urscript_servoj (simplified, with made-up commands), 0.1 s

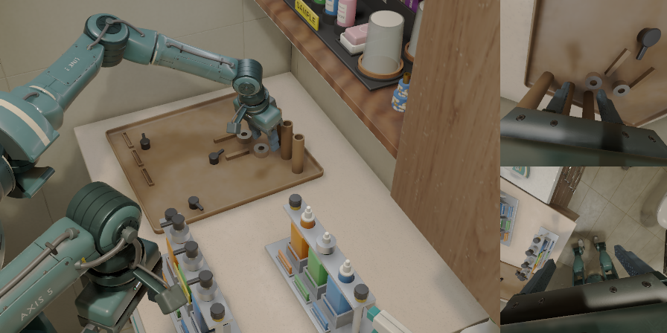R joints 119 15 -92 87 118 -97 74, 416 -9 353, 0 0 -100, 0 -100 0, 110. L joints 70 97 -94 75 87 -58 -133, 301 717 64, 10 23 -97, -91 42 0, 51. Torso joints 464. Base. Camera 750 -380 1063, -30 67 -67, 92 39 -2
right: servoj([2.0809, 0.2603, -1.6052, 1.5267, 2.0609, -1.6861, 1.2869])
right: rq_move(0)
left: servoj([1.2259, 1.6958, -1.6341, 1.3126, 1.5262, -1.0150, -2.3239])
left: rq_move(137)
set_torso([0.464])
set_base([0.000, 0.000, 0.0000])

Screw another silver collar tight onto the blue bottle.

left: servoj([1.2083, 1.7092, -1.6548, 1.2871, 1.5430, -0.9747, -2.3167])
set_base([0.000, 0.000, -0.0003])
